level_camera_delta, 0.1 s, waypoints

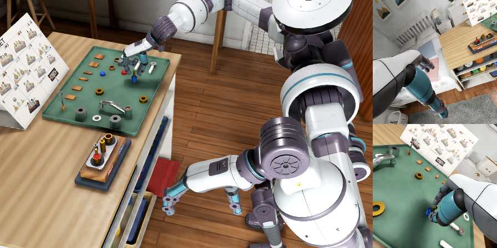R -167 1029 1421, -6 100 0, -100 -6 4, 11, tips 21 35 153, 23 80 155, 9 54 93. L 83 698 488, -1 100 0, 100 1 -6, 119, tips 21 14 152, 30 -130 154, 6 -130 154. Camera 1927, 4 68 73, 100 -6 0

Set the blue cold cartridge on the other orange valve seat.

R500500500501499500494t500504500i500495500m500500499 L500500500500500500500
